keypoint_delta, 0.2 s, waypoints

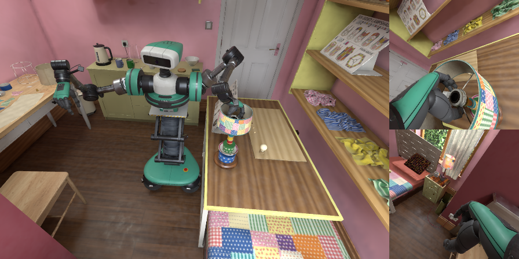R -604 556 806, 17 99 -1, 4 -1 -100, 39, tips 15 10 125, 15 83 126, 6 44 74, -10 40 66, -21 39 59. L 232 582 794, 2 100 1, -89 2 -45, 47, tips 15 -16 124, 24 -78 125, 7 -78 125, -10 -40 65, -22 -39 59. Base. Camera 1705, 2 64 77, 100 -3 0

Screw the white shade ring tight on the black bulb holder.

R500500499502498507503499498t500500500i500501500m500500500r500500500l501500500 L500500501504500502495500500t500500500i500500500m500500500r500500501l500500500 B499500500
